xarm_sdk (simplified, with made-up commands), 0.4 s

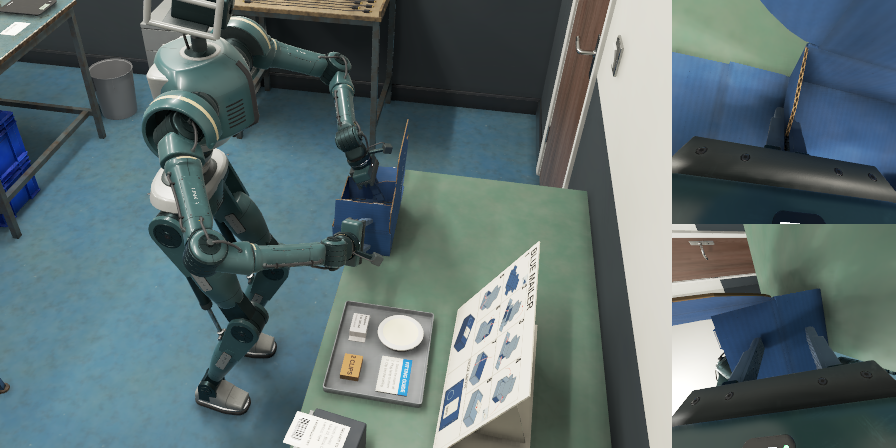R 484 -144 896, 22 87 -43, 1 -44 -90, 59. L 478 117 823, 46 1 -89, 2 -100 1, 3. Base. Camera 710 -1486 2080, -17 74 -65, 98 22 -1
right.set_servo_cartesian([484.1, -143.6, 896.1, -115.6, -6.0, -11.5])
right.set_gripper_position(457)
left.set_servo_cartesian([477.9, 117.0, 823.2, 179.6, -27.4, 1.6])
left.set_gripper_position(20)
base.move(0.0, 0.0, 0.0)

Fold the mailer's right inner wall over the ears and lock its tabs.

right.set_servo_cartesian([484.4, -112.1, 896.5, -133.9, -9.2, -9.2])
left.set_servo_cartesian([476.1, 116.7, 813.1, 179.5, -27.9, 1.5])
left.set_gripper_position(0)
